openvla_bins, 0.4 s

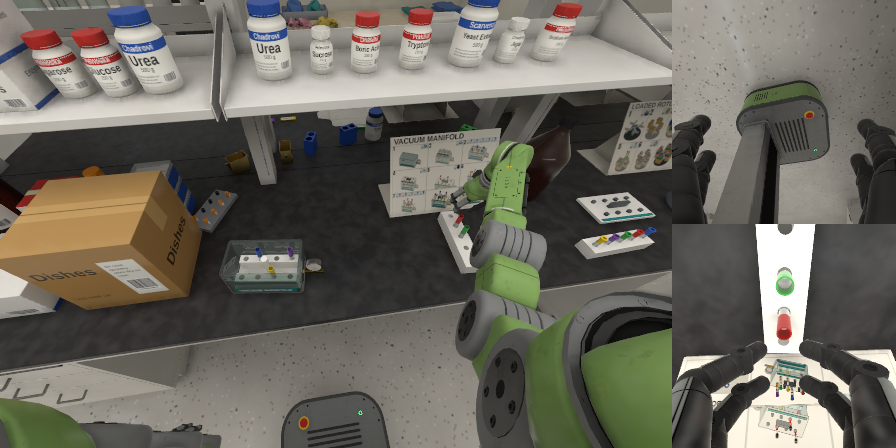R 436 -62 878, -3 40 91, -99 10 -8, 28, tips 18 -22 147, 18 22 147, -18 22 146, -18 -22 147. L -441 673 731, 29 62 73, 12 -78 62, 126, tips 18 74 147, 18 -74 147, -18 -74 147, -18 74 147. Base. Head -8 51. Camera 1685, 0 -62 -78

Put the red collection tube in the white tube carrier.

127 137 138 130 128 130 57 128 128 128 128 128 128 128 128 128 128 128 128 128 128 128 128 128 128 255 128 128 128 128 128 128 128 128 128 128 128 128 128 128 128 128 128
